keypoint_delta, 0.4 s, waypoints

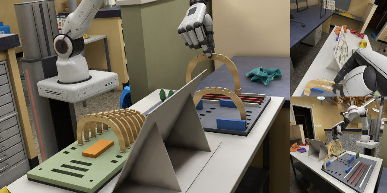R 210 286 1341, 27 95 -18, -60 2 -80, 0, tips 21 55 176, 23 76 178, 9 63 90, -15 59 80, -31 59 73. Base. Camera 575, -3 31 95, 100 10 0

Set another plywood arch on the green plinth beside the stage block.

R420444493500500508500501508t502517494i503483493m500501499r500501500l501500500 B500500500
